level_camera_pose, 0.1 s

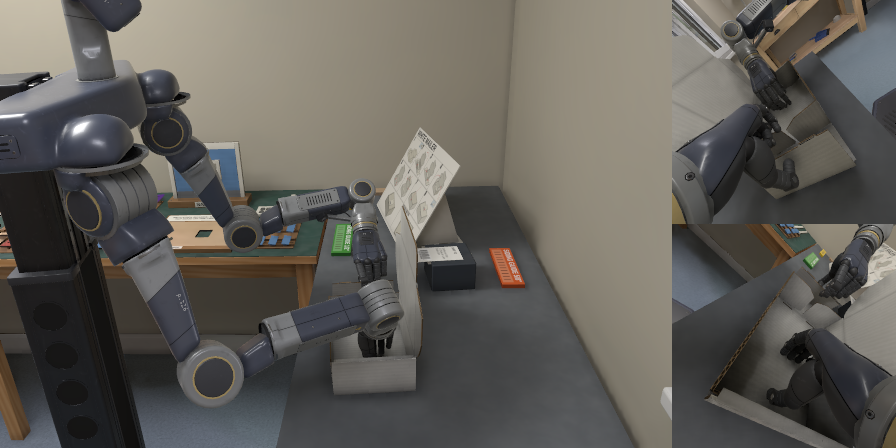R 32 732 966, 1 100 1, -2 -1 100, 58, tips 16 9 124, 21 83 125, 4 82 125, -12 83 122, -28 86 109. L 30 686 1178, 1 98 -22, -5 22 97, 30, tips 16 -16 107, 16 -77 108, 6 -44 74, -10 -40 66, -22 -39 59. Base. Camera 749, -2 40 92, 100 5 0
R508683492501600501498499600058t500500500i500500500m500500500r500500500l500500500 L508672544501598478495522597030t500500500i500500500m500500500r500500500l500500500 B500500500

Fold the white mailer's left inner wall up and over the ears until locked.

R507688491500600502497498600055t499502501i500499500m500499500 L508672545501598480495520598028t499500500i501505500r499500499
